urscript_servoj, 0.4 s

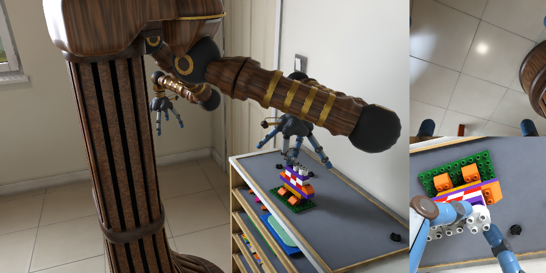R joints 53 74 -104 132 69 -91 53, 481 -159 163, 0 0 -100, 89 46 0, 27, tips 0 -23 179, 138 0 165, 0 24 179, -138 0 165. L joints 10 43 92 104 -44 -99 38, 251 730 15, 0 0 -100, 86 -50 0, 195, tips 0 110 179, 110 0 179, 0 -110 179, -110 0 179. Torso joints 413. Base. Camera -238 -1031 767, 36 83 -42, 91 -41 -4
servoj([0.9318, 1.2901, -1.8139, 2.2952, 1.2002, -1.5802, 0.9173]) # right
rq_move(219) # right
set_thumb([0.000, -0.023, 0.179]) # right
set_index([0.138, 0.000, 0.165]) # right
set_middle([0.000, 0.024, 0.179]) # right
set_ring([-0.138, 0.000, 0.165]) # right
servoj([0.1816, 0.7590, 1.6087, 1.8172, -0.7718, -1.7259, 0.6616]) # left
rq_move(0) # left
set_thumb([0.000, 0.110, 0.179]) # left
set_index([0.110, 0.000, 0.179]) # left
set_middle([0.000, -0.110, 0.179]) # left
set_ring([-0.110, 0.000, 0.179]) # left
set_torso([0.413])
set_base([0.000, 0.000, 0.0000])

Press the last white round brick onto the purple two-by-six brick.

servoj([0.9381, 1.2934, -1.8212, 2.2879, 1.2040, -1.5777, 0.8887]) # right
rq_move(238) # right
set_thumb([0.000, -0.019, 0.178]) # right
set_middle([0.000, 0.017, 0.177]) # right
set_base([0.000, 0.000, 0.0001])
